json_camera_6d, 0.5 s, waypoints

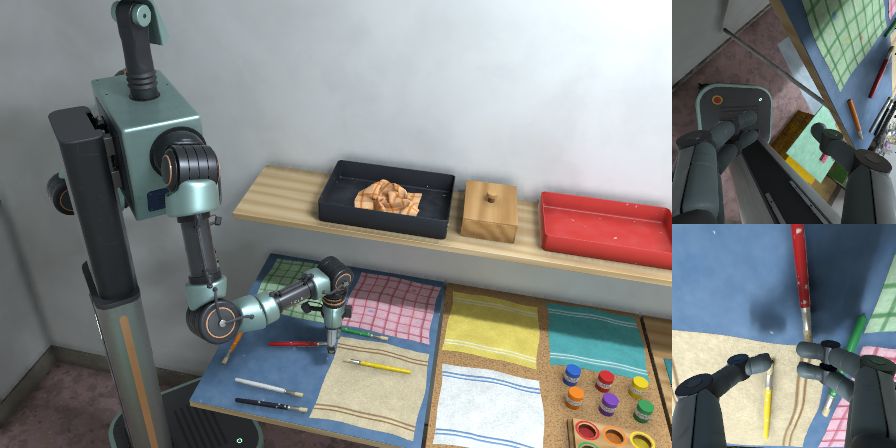R -8 315 1580, -2 82 57, 9 -56 82, 24, tips 0 -21 129, 12 20 130, -12 20 130. L -376 124 1825, 37 92 14, 43 -4 -90, 59, tips 0 39 146, 12 -38 146, -12 -38 146. Base. Camera 1975, 2 -82 -56
{"right": {"position": [-0.008, 0.315, 1.580], "rotation": [-0.996, -0.063, 0.060, 0.085, -0.564, 0.821], "gripper": 0.024, "thumb": [0.000, -0.021, 0.129], "index": [0.012, 0.020, 0.130], "middle": [-0.012, 0.020, 0.130]}, "left": {"position": [-0.376, 0.124, 1.825], "rotation": [0.820, -0.397, 0.412, 0.435, -0.036, -0.900], "gripper": 0.059, "thumb": [0.000, 0.039, 0.146], "index": [0.012, -0.038, 0.146], "middle": [-0.012, -0.038, 0.146]}, "base": [0.000, 0.000, 0.000]}

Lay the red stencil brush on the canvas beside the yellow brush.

{"right": {"position": [-0.088, 0.308, 1.611], "rotation": [-0.999, -0.004, -0.034, -0.026, -0.568, 0.823], "gripper": 0.024, "thumb": [0.000, -0.020, 0.129], "index": [0.012, 0.020, 0.130], "middle": [-0.012, 0.020, 0.130]}, "left": {"position": [-0.377, 0.124, 1.825], "rotation": [0.820, -0.398, 0.412, 0.434, -0.036, -0.900], "gripper": 0.059, "thumb": [0.000, 0.039, 0.146], "index": [0.012, -0.038, 0.146], "middle": [-0.012, -0.038, 0.146]}, "base": [0.000, 0.000, -0.001]}
